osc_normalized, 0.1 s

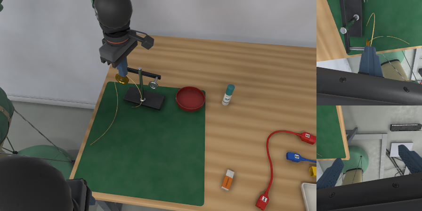R 584 -420 300, 0 0 -100, 0 -100 0, 110. L 625 39 198, -2 1 -100, -56 -83 0, 0. Camera 696 -468 702, 4 59 -80, 100 -8 -1

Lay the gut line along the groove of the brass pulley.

[0.000, 0.000, 0.000, 0.000, 0.000, 0.000, -1.00, 0.023, -0.004, -0.008, 0.030, 0.063, 0.003, 1.00]
